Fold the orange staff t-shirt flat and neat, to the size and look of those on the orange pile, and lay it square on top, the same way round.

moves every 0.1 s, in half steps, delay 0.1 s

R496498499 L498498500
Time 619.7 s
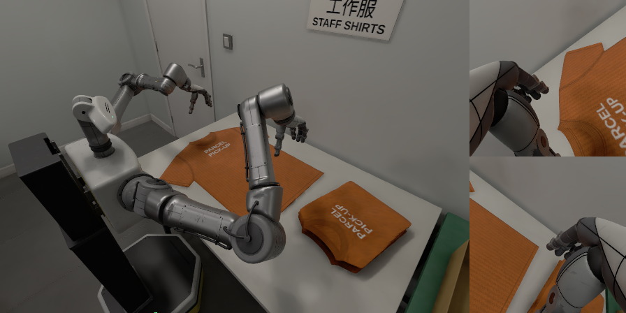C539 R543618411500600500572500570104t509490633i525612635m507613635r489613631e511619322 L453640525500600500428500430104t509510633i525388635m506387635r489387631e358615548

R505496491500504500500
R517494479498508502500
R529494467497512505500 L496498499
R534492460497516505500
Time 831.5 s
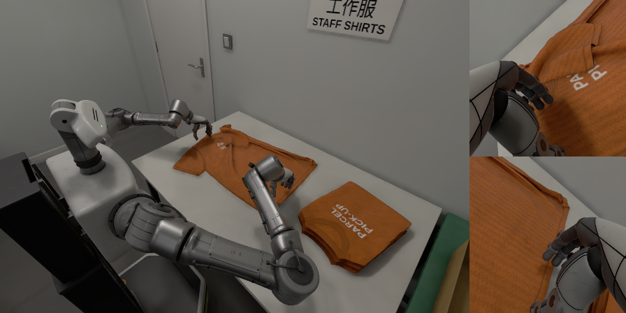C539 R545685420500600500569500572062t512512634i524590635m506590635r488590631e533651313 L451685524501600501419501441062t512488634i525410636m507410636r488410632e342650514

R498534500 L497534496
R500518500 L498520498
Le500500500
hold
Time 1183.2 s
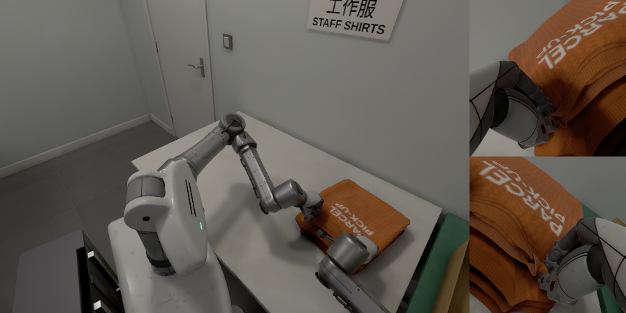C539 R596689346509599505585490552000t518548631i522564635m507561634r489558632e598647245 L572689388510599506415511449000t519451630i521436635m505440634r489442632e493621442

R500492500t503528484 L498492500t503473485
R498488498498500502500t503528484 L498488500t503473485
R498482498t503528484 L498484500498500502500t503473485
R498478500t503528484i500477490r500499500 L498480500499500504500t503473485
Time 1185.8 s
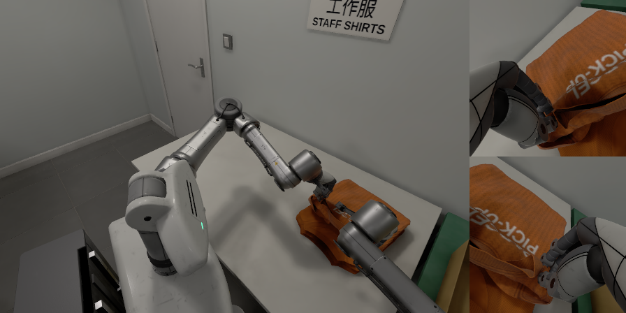C539 R602667349500600500585500552000t519550631i527563636m507560635r489554632e601631249 L577667392500600500415500447000t519451630i521436635m505440634r489443631e491604441

Rt503529484m499486494 Lt503473485
Rt503529484 Lt503473485
Rt503529483 Lt503473485
Rt503530483r500499500 Lt503473485
Rt503530483m498486493 Lt503473485
Rt503530483 Lt503473485
Rt503530483 Lt503473485
Rt503530483 Lt503473485
Rt503530483 Lt503473485
Rt503530483 Lt503473485
Rt503530483 Lt503473485
Rt503530483 Lt503473485
Rt503530483 Lt503473485
Rt503530483 Lt503473485
Rt503530483 Lt503473485
Rt503530483 Lt503473485
Rt503530483 Lt503473485
Rt503530483 Lt503473485
Rt503530483 Lt503473485
Rt503530483 Lt503473485
Rt503530483 Lt503473485
Rt503530483 Lt503473485
Rt503530483 Lt503473485
Rt503530483 Lt503473485
Rt503530483 Lt503473485
Rt503530483 Lt503473485
Rt503530483 Lt503473485
Rt503530483 Lt503473485
Rt503530483 Lt503473485
Rt503530483 Lt503473485
Rt503530483 Lt503473485
Rt503530483 Lt503473485
Rt503530483 Lt503473485
Rt503530483 Lt503473485
Rt503530483 Lt503473485
R500494500t503530483 L500496500t503473485
R505488503498500502500t503530483 L505488503500500502500t503473485
R509480507t503530483 L509480507498500502500t503473485
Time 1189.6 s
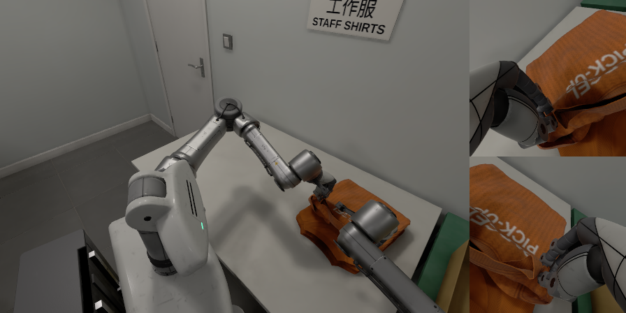C539 R602667349500600500585500552000t519550631i527563636m507560636r489553632e601631249 L577667392500600500415500447000t519451631i521436635m505440634r489443631e491604441

R512474510498500502500t503530483 L514474510498500502500t503473485
R516472511498502502500t503530483 L516472511498500502500t503473485
R518470513498502502500t503530483 L520470513t503473485
R523470514499500504500t503530483 L523470514498500502500t503473485
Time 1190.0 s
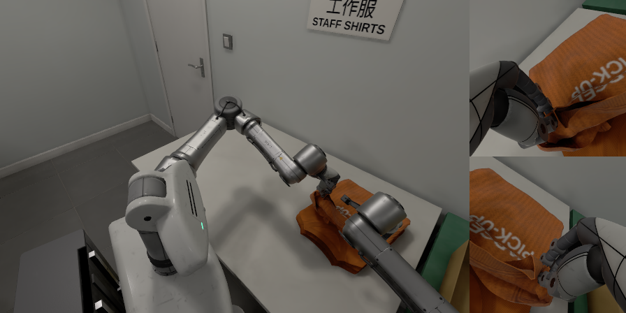C539 R605662351498600499585502552000t519550631i527563636m507560636r489553632e601628251 L580662394498600499415497447000t519451631i521436635m505440634r489443631e492602440

R523472516499500504500t503530483 L525472516499500504500t503473485
R525474518498500502500t503530483 L527474518499500504500t503473485
R527478518496500503500t503530483 L527478518498500502500t503473485e514488487
R529480517t503530483 L527480518498500502500t503473485
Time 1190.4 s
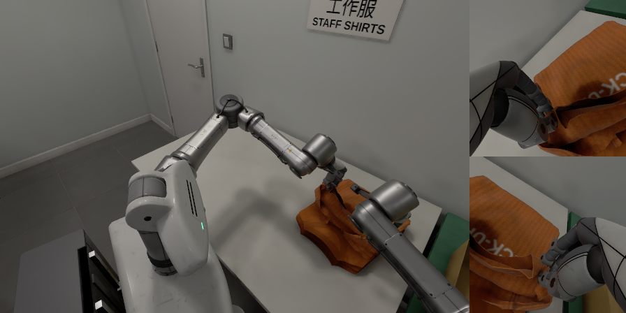C539 R610657354495600497586505552000t519550631i527563636m507560636r489553632e602624255 L586657397495600498415494448000t519451631i521436635m505440634r489443631e493599438

R527482518498500502500t503530483 L527482518498500502500t503473485
R527486516499500504500t503530483 L527484518498500502500t503473485
R525488516t503530483 L527488518498500502500t503473485i500524490
R523490514498500502500t503530483 L523490514498500502500t503473485
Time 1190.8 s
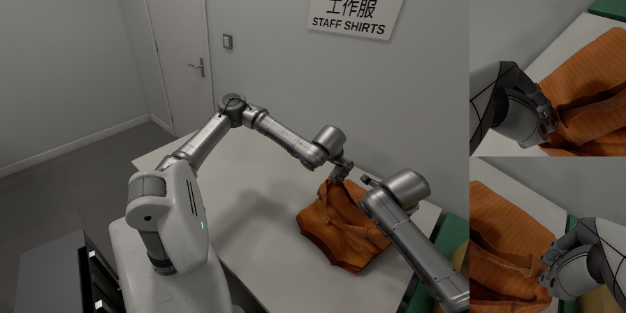C539 R616654358492600495585509552000t519550631i527563636m507560636r489553632e602622259 L592654401492600496415491448000t519451631i521436635m505440634r489443631e496597436

R518494513t503530483 L518494511t503473485m500510496r500501500
R514494510t503530483 L514494510498500500500t503472485m500511495
Rt503530483 Lt503472485
R500496500t503530483 L500498500500500500500t503472485m500512495r500501500
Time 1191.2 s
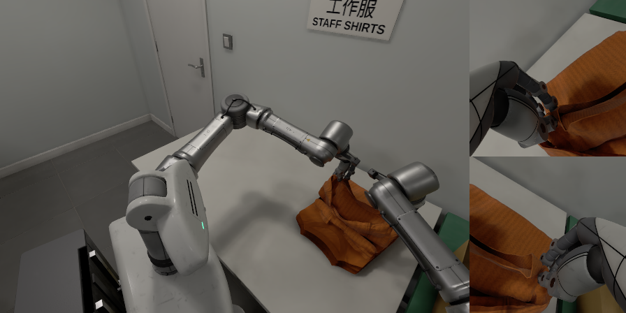C539 R620652361491599494585511551000t519550631i527563636m507560636r489553632e602621263 L596653403491599495415489448000t519450630i529439635m505439635r489443631e498598434

R498498498t503530483 Lt503472484
Rt503530483 Lt503472484r500501500
Rt503530483 L498498500t503472484i491522490m501513494r500501500
Rt503530483 Lt503472484
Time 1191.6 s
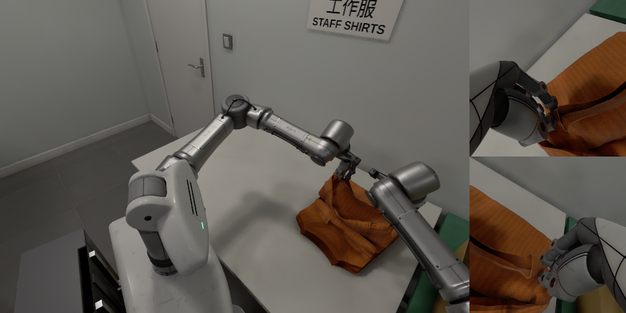C539 R621652361491599495585510551000t519550631i527563636m507560636r489553632e602621263 L596652403491599495415489448000t519449631i530439635m505439635r489444631e498598434

Rt503530483 Lt503472484r500501500
Rt503530483 Lt503471484i490520491
Rt503530483 Lt503471484r500501500
Rt503530483 Lt503471483i491522490
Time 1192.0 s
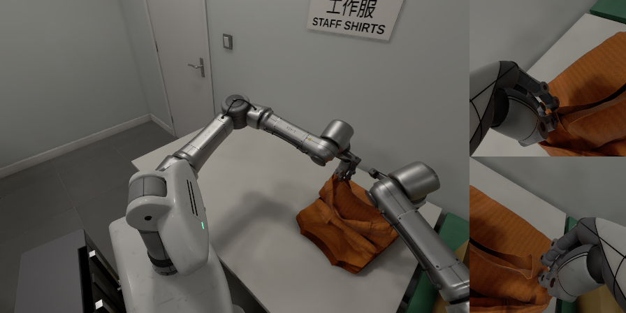C539 R621652361491599495585510551000t519550631i527563636m507560636r489553632e602621263 L596652404491599495415489448000t519449631i530440635m507439636r489445631e498598434

Rt503530483 Lt503471484i496527488
Rt503530483 Lt503471483
Rt503530483 Lt503471483
Rt503530483 Lt503471483m498513493r500501500
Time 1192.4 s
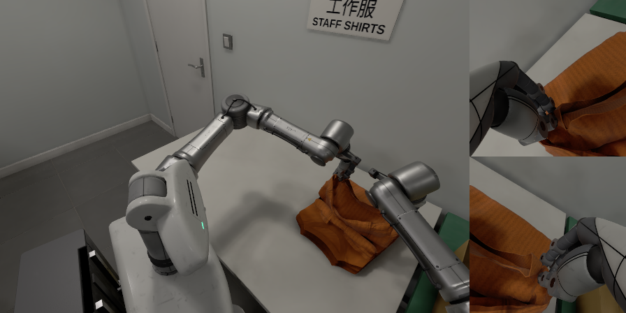C539 R621652361491599495585510551000t519550631i527563636m507560636r489553632e602621263 L596652404491599495415489448000t519449631i526437637m507440636r489446631e498598434

Rt503530483 Lt503471483
Rt503530483 Lt503471483
Rt503530483 Lt503471483
Rt503530483 Lt503471483
Rt503530483 Lt503471483
Rt503530483 Lt503471483
Rt503530483 Lt503471483
Rt503530483 Lt503471483
Rt503530483 Lt503471483
Rt503530483 Lt503471483
Rt503530483 Lt503471483
Rt503530483 Lt503471483
Rt503530483 Lt503471483
Rt503530483 Lt503471483
Rt503530483 Lt503471483
Rt503530483 Lt503471483
Rt503530483 Lt503471483
Rt503530483 Lt503471483
Rt503530483 Lt503471483
Rt503530483 Lt503471483
Rt503530483 Lt503471483
Rt503530483 Lt503471483
Rt503530483 Lt503471483
Rt503530483 Lt503471483
Rt503530483 Lt503471483
Rt503530483 Lt503471483
Rt503530483 Lt503471483
Rt503530483 Lt503471483
Rt503530483 Lt503471483
Rt503530483 Lt503471483
Rt503530483 Lt503471483
Rt503530483 Lt503471483
Rt503530483 Lt503471483
R500500500498500502500t503530483 L500498500498500502500t503471483
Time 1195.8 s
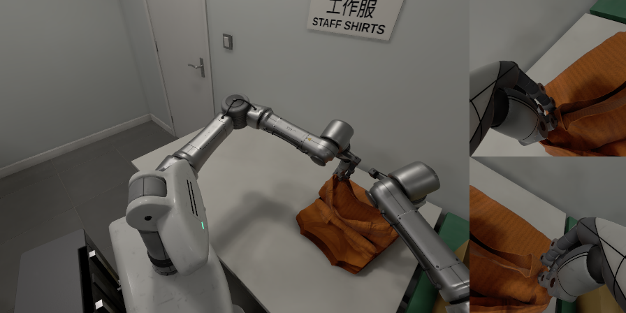C539 R621652361491599495585510551000t519550631i527563636m507560636r489553632e602621263 L596652404491599495415489448000t519449631i526437637m505441635r489447631e498598434

R505502503497500507500t503530483 L505500503497500505500t503471483
R509504507495500509500t503530483 L509504507495500507500t503471483
R514504510493500509500t503530483 L514506508494500511500t503471483
R516506509492500512500t503530483 L516506509494500513500t503471483
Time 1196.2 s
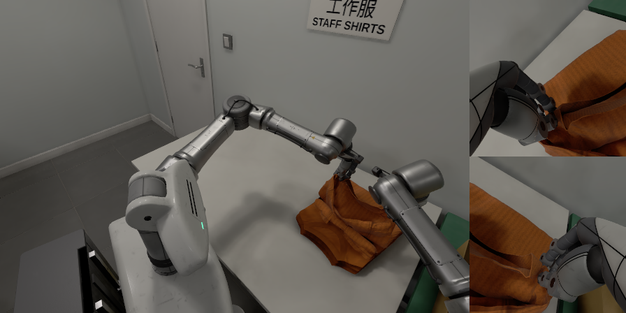C539 R622653361486599492584516551000t519550631i527563636m507560636r489553632e602621265 L598653404487599492416484448000t519449631i526437637m505441635r489447631e500598433

R516506511492500514500t503529483 L516506511492500514500t503471483
R518508511490500514500t503529483 L518508511492500514500t503471483
R518508511490500514500t503530483 L518508513492500514500t503471483
R518508513491500516500t503530483 L518508513492500514500t503471483
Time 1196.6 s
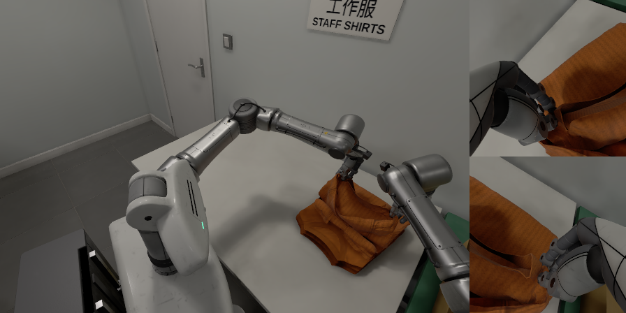C539 R626655364477596485582527550000t519550631i527563636m507560636r489553632e601621271 L602655407477596486418473450000t519449631i526437637m505441635r489447631e505600430

R518508511493500515500t503530483 L518508511490500514500t503471483
R518508511492500514500t503529483 L518508511492500514500t503471483
R516508509492500512500t503529483 L516506509492500514500t503471483e538510461
R514506508493500509500t503529483 L512506508494500511500t503471483
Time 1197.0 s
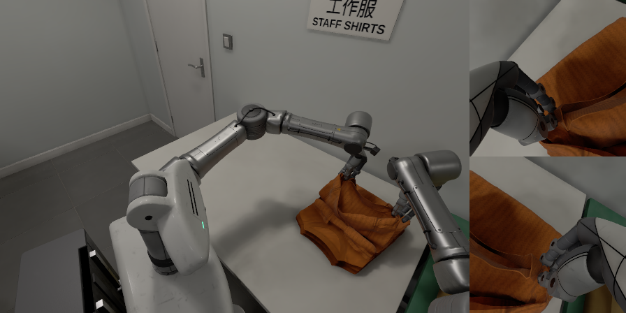C539 R630657366466592480579539548000t519550631i527563636m507560636r489553632e600620279 L605657409467592480421461452000t519449631i526437637m505441635r489447631e512602424

R509504507493500509500t503530483 L509504507495500509500t503471483
R505502505t503530483 L505502503497500507500t503471483
R500500502498500502500t503529483 L502500502t503471483
Rt503529483 Lt503471483
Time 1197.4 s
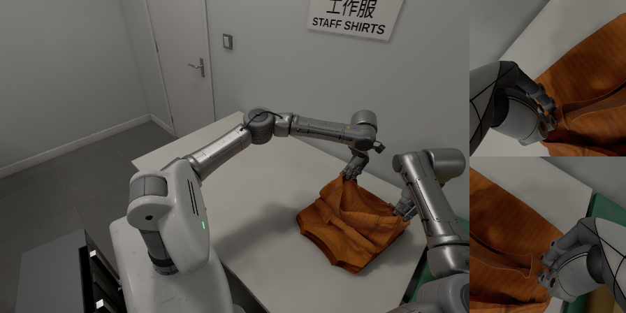C539 R632658367461589476576546546000t519550631i527563636m507560636r489553632e598619286 L607658410461589476424454454000t519449631i526437637m505441635r489447631e517603419

Rt503529483 Lt503471483
Rt503530483 Lt503471483
R498498500t503530483 Lt503471483
Rt503529483 Lt503471483
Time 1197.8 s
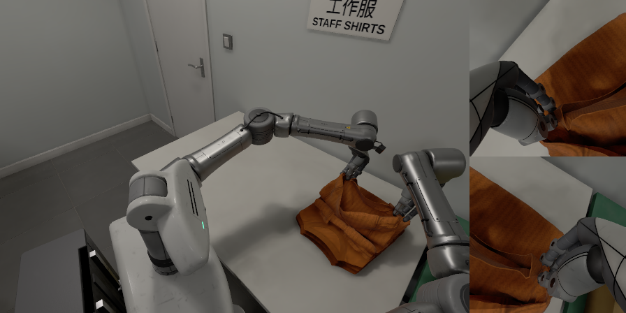C539 R632658367461589476576546546000t519550631i527563636m507560636r489553632e598619286 L608658410461589477424455453000t519449631i526437637m505441635r489447631e518604418

Rt503529483 Lt503471483
Rt503529483 Lt503471483
Rt503530483 Lt503471483
Rt503530483 Lt503471483
Rt503529483 Lt503471483
Rt503529483 Lt503471483
Rt503529483 Lt503471483
Rt503530483 Lt503471483
Rt503530483 Lt503471483
Rt503529483 Lt503471483
Rt503529483 Lt503471483
Rt503529483 Lt503471483
Rt503530483 Lt503471483
Rt503530483 Lt503471483
Rt503529483 Lt503471483
Rt503529483 Lt503471483
Rt503529483 Lt503471483
Rt503530483 Lt503471483
Rt503530483 Lt503471483
Rt503529483 Lt503471483
Rt503529483 Lt503471483
Rt503529483 Lt503471483
Rt503530483 Lt503471483
Rt503530483 Lt503471483
Rt503529483 Lt503471483
Rt503529483 Lt503471483
Rt503529483 Lt503471483
Rt503530483 Lt503471483
Rt503530483 Lt503471483
Rt503529483 Lt503471483
Rt503529483 Lt503471483
Rt503529483 Lt503471483
Rt503530483 Lt503471483
Rt503530483 Lt503471483
Rt503529483 Lt503471483
Rt503529483 Lt503471483
Rt503529483 Lt503471483
Rt503530483 Lt503471483
Rt503530483 Lt503471483
Rt503529483 Lt503471483
Rt503529483 Lt503471483
R498500500t503529483 L498500500t503471483
R502504502t503530483 L500504502t503471483
R507508505t503530483 L505508503t503471483
R509512507t503529483 L509512507t503471483
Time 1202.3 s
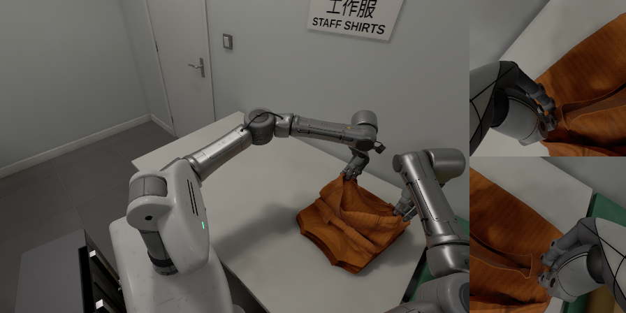C539 R632659368461589476576546546000t519550631i527563636m507560636r489553632e598619287 L608659410461589477424455453000t519449631i526437637m505441635r489447631e518604418

R511514506t503529483 L509514507t503471483
R513516506t503529483 L512516508t503471483
R512516508500500498500t503530483 L512516508t503471483
R512516510t503530483 L512516508t503471483
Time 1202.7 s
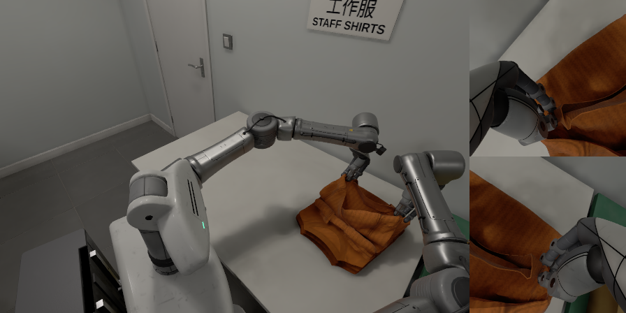C539 R635662369461589476576546546000t519550631i527563636m507560636r489553632e597621289 L610662412461589477424454453000t519449631i526437637m505441635r489447631e520607416

R512516508t503529483 L512516508t503471483
R512514508t503529483 L510516509t503471483
R509514507t503529483 L509514505t503471483
R509510505t503530483 L507510505500500498500t503471483
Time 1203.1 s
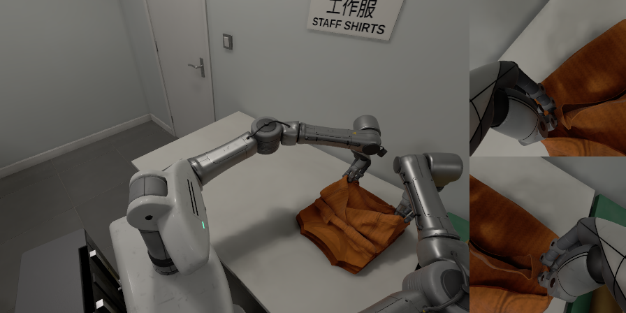C539 R638666371461589476576546546000t519550631i527563636m507560636r489553632e596622293 L614665414461589476424454454000t519449631i526437637m505441635r489447631e524610412

R505506503t503530483 L503506504t503471483
R500502502502498498500t503529483 L498502502t503471483
Rt503529483 Lt503471483
R498498498500500500500t503529483 Lt503471483
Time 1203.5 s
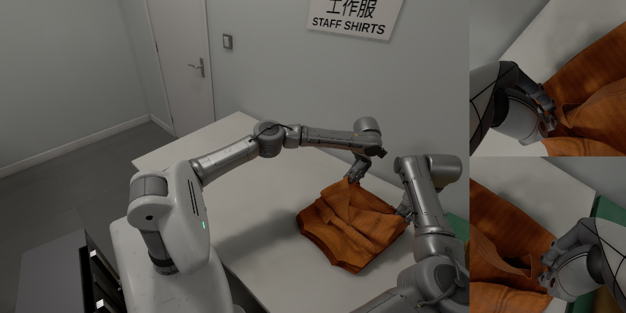C539 R640667372462589476576545547000t519550631i527563636m507560636r489553632e595623295 L615667415461589476424455454000t519449631i526437637m505441635r489447631e525612410

Rt503530483 Lt503471483
Rt503530483 Lt503471483
Rt503529483 Lt503471483
Rt503529483 Lt503471483
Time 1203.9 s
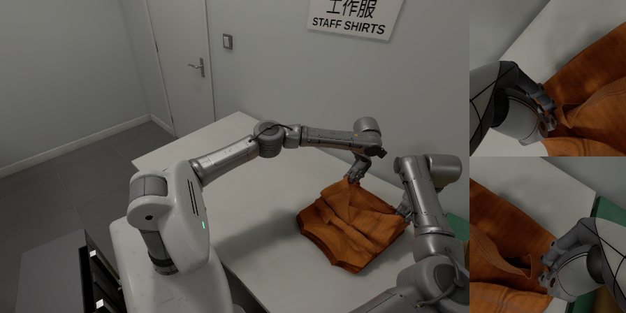C539 R640667372462589476576545547000t519550631i527563636m507560636r489553632e595623296 L615667415462589476424455454000t519449631i526437637m505441635r489447631e525612410

Rt503529483 Lt503471483
R495496497t503530483e497492505 L493498497t503471483
Rt503530483e497492505 Lt503471483
Rt503529483 Lt503471483
Rt503529483 Lt503471483
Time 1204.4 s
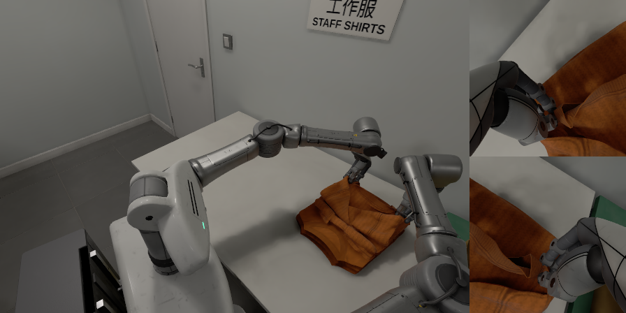C539 R640667372462589476576545546000t519550631i527563636m507560636r489553632e595621295 L615667415462589476424455454000t519449631i526437637m505441635r489447631e525612411

Rt503529483 Lt503471483
Rt503530483 Lt503471483m501512494
Rt503530483 Lt501480490i496519492m501507496r500495500
Rt503529483 Lt498502499i498504497m501496499r500488500
Rt503529483 Lt496520503i498491499m500487500r500485500
Rt503529483 Lt496524503i498489499m501486500r500484500
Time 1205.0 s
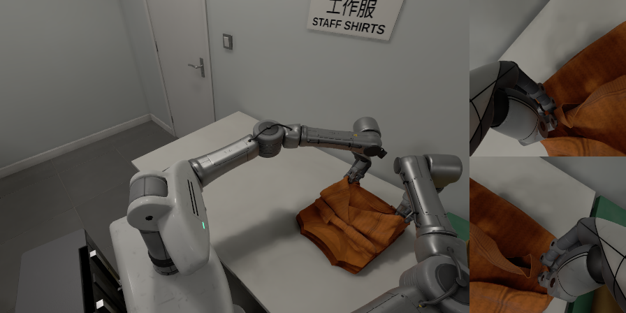C539 R640667372462589476576545547000t519550631i527563636m507560636r489553632e595621295 L615667415462589476424455454000t519449631i526437636m506440635r489442631e525611410

Rt503530483 Lt496525503i499488500m501487501
Rt503530483 Lt498510501i500495500m500496500r500494500
Rt503529483 Lt500502500
Rt503529483
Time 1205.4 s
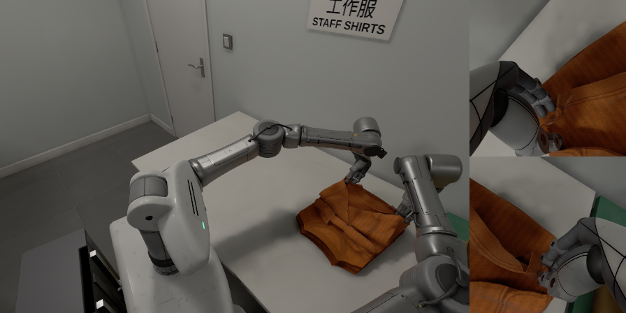C539 R640667372462589476576545547000t519550631i527563636m507560636r489553632e595621295 L615667415462589476424455454034t514475634i524425635m507425635r489427631e525611410

Rt503529483 Lt500498500i500501500m500501500
Rt503530483
Rt503530483 Lt500496500i500502500r500502500
Rt503530483 Lt501491498i500504499m500502499r500505500
Rt503529483 Lt501489497i500506498m500503499r500505500
Rt503529483 Lt500494498i500503499r500504500
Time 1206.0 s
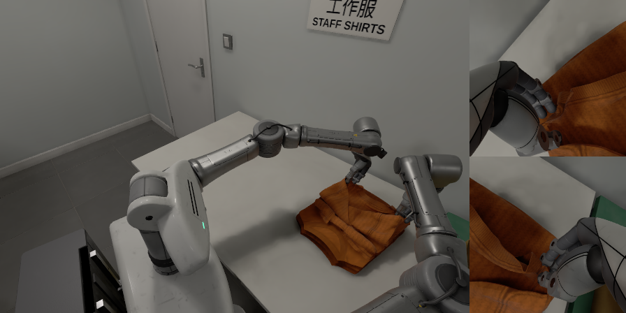C539 R640667372462589476576545547000t519550631i527563636m507560636r489553632e595621295 L615667415462589476424455454023t516467633i524429635m506427635r489429631e525611410

Rt503530483 Lt499500500m500501500
Rt503530483 Lt499504501i500498501
Rt503530483 Lt499504502i500498501m500499501
Rt503529483 Lt499503501r500501500
Rt503529483
Rt503530483 Lm500501500r500502500
Rt503530483
Rt503530483 Lt500501500
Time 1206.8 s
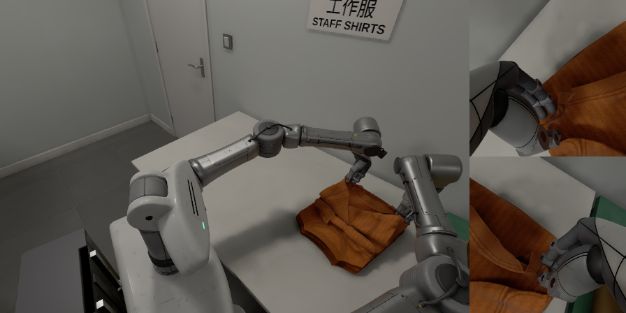C539 R640667372462589476576545547000t519550631i527563636m507560636r489553632e595621295 L615667415462589476424455454023t516468634i524429635m506428635r489433631e525611410

Rt503529483 L496496499t500499500i500501500
Rt503529483 L498492500t501488497i500507498m500503499
Rt503530483 L502484502t502475491i499514495m500507497
Rt503530483 L505478503t504464484i498520493m500511496
Rt503530483 L505476503t503473487m500510497r500501500
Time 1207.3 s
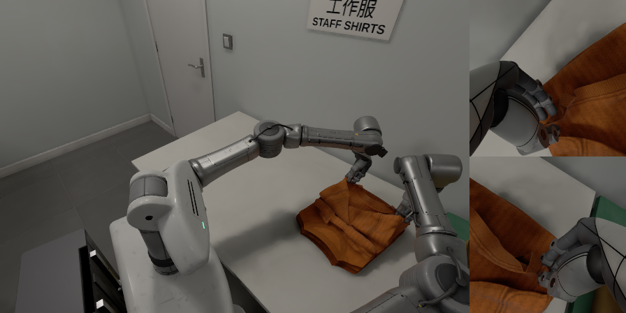C539 R640667372462589476576545547000t519550631i527563636m507560636r489553632e595621295 L616666415461589476424455454007t518457631i524436633m506432634r489434631e526611409

Rt503529483 L502476502t501482491i498513496r500502500
Rt503529483 L498478502t496518507i500494503m500494504r500502500
Rt503530483 L496486501t497515507i501498502m500497504r500505500
Rt503530483 Lt498510506i501500502m500499503r500505500
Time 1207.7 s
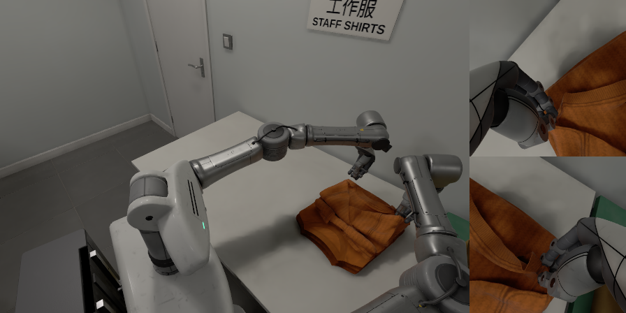C539 R640667372462589476576545547000t519550631i527563636m507560636r489553632e595621295 L617662416461589476424455454000t519448628i524438634m506440632r489436631e528610404

Rt503530483 L493498497i501503501m500504501r500505500
Rt503529483 Lt501496501i500505500m500505500r500505500
Rt503529483 Lt501496500i500506500m500505500r500505500
Rt503530483 Lt501496500i500506500m500505500
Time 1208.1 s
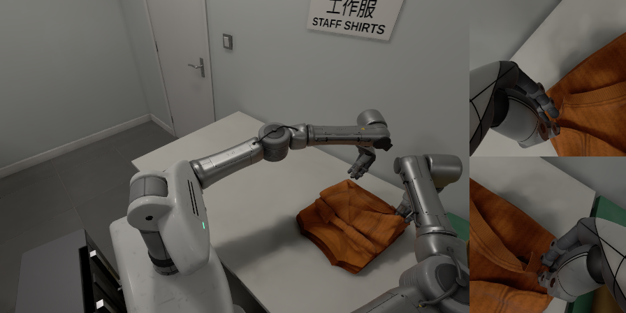C539 R640667372461589476576545547000t519550631i527563636m507560636r489553632e595621295 L618661416461589476424455454003t517458634i525438636m506440636r489441631e529610403

Rt503530483 Lt500497499i499504499m500501499
Rt503530483 Lt502482493i498510495m500505497
Rt503529483 Lt504467484i496518491m499509495
Rt503529483 Lt503470486i497516493
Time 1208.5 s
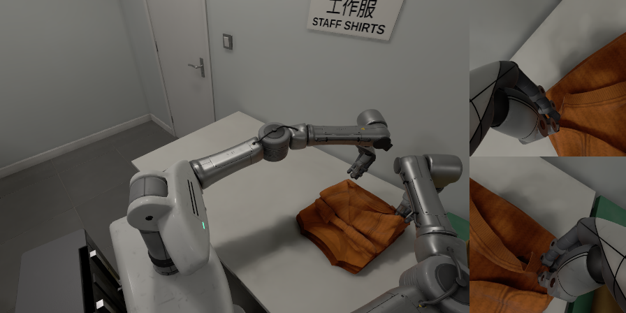C539 R640667372461589476576545547000t519550631i527563636m507560636r489553632e595621295 L618661416461589476424455454000t518454634i525443635m506444634r489445631e529610403

Rt503530483 Lt502481492i497512495m500505498
Rt503530483 Lt502493497i498508497m501500501
Rt503530483 Lt500503500i498503499m501496502
Rt503529483 Lt500503500i499503499
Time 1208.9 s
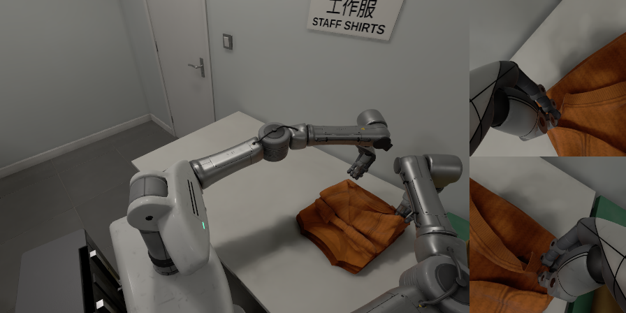C539 R640667372461589476576545547000t519550631i527563636m507560636r489553632e595621295 L618661416461589476424455454000t519449633i526441636m506449633r489445631e529610403

Rt503529483
Rt503530483 Lt500501500
Rt503530483 Lm500496502
Rt503530483
Rt503529483 Li500502499
Rt503529483 Lm500496502
Rt503530483 Lt500501499
Rt503530483
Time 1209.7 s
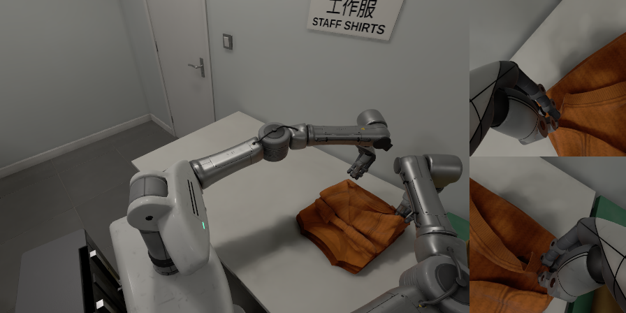C539 R640667372461589476576545547000t519550631i527563636m507560636r489553632e595621295 L618661416461589476424455454000t518451633i526441636m506448633r489445631e529610403

Rt503530483 Lt500501500
Rt503529483
Rt503529483
Rt503530483 Li499502500
Rt503530483
Rt503530483 Lm500501500
Rt503529483 Lt500498500i500502499
Rt503529483 Li500502499
Rt503530483
Rt503530483
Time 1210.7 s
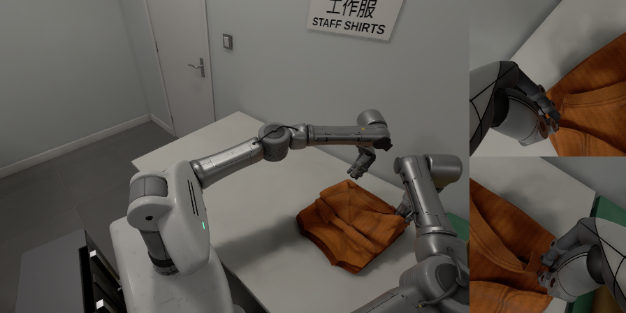C539 R640667372461589476576545547000t519550631i527563636m507560636r489553632e595621295 L618661416461589476424455454000t518453633i526442636m506445635r489445631e529610403

Rt503530483
Rt503529483
Rt503529483
Rt503530483 Li499503499
Rt503530483
Rt503530483
Rt503529483
Rt503529483
Rt503530483
Rt503530483
Rt503530483
Rt503529483
Rt503529483
Rt503530483 L489492496t500497499
Rt503530483 L481484493502500498500
Rt503530483 L474476490503500495500
Rt503529483 L470474489503500493500
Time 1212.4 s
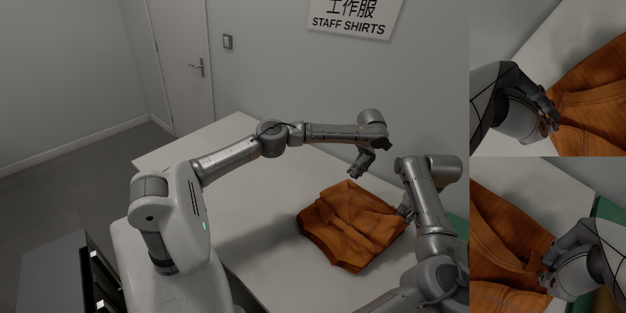C539 R640667372461589476576545547000t519550631i527563636m507560636r489553632e595621295 L616659416462590477423456453000t518453633i525442635m506445635r489445631e527608406

Rt503529483 L469472487503500493500
Rt503530483 L467470485503500493500
Rt503530483 L467470483503500493500
Rt503530483 L464472482503500493500
